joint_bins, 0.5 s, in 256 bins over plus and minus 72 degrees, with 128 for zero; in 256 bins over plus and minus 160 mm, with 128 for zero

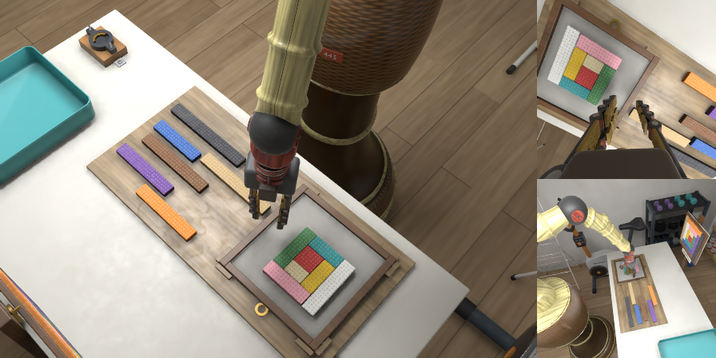R joints -4 35 37 82 1 26 -12, 615 40 90, 1 1 -100, 25 -97 0, 39. Torso joints 376. Base. Camera 1104 232 1093, -48 -19 -86, -42 91 3

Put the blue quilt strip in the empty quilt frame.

147 121 133 137 128 121 71 75 128 128 128 128
